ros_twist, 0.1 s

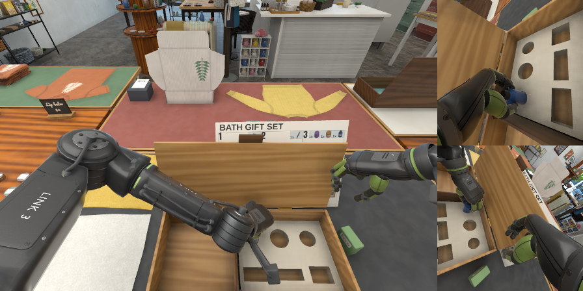R 381 -311 232, 1 1 -100, 71 70 1, 30, tips 15 24 124, 24 70 126, 6 69 125, -10 40 66, -21 39 59. L 355 -100 71, 14 10 -98, -61 79 -1, 28, tips 15 -25 124, 24 -69 125, 6 -67 125, -10 -43 56, -22 -42 51. Base. Head 0 43. Camera 105 -3 639, 73 0 -68, 0 -100 0

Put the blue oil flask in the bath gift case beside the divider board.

right_twist: {linear: {x: 0.000, y: 0.000, z: 0.000}, angular: {x: 0.00, y: 0.00, z: 0.00}}
right_gripper: {position: 0.031}
right_thumb: {thumb_x: 0.000, thumb_y: 0.000, thumb_z: 0.000}
right_index: {index_x: 0.000, index_y: 0.000, index_z: 0.000}
right_middle: {middle_x: 0.000, middle_y: 0.000, middle_z: 0.000}
right_ring: {ring_x: 0.000, ring_y: 0.000, ring_z: 0.000}
right_little: {little_x: 0.000, little_y: 0.000, little_z: 0.000}
left_twist: {linear: {x: 0.000, y: 0.000, z: -0.023}, angular: {x: 0.00, y: 0.00, z: 0.00}}
left_gripper: {position: 0.013}
left_thumb: {thumb_x: 0.000, thumb_y: 0.000, thumb_z: 0.000}
left_index: {index_x: 0.000, index_y: 0.000, index_z: 0.000}
left_middle: {middle_x: 0.000, middle_y: 0.000, middle_z: 0.000}
left_ring: {ring_x: 0.000, ring_y: 0.000, ring_z: 0.000}
left_little: {little_x: 0.000, little_y: 0.000, little_z: 0.000}
cmd_vel: {linear: {x: 0.000, y: 0.000}, angular: {z: 0.00}}
head: {pan: 0.00, tilt: 0.00}
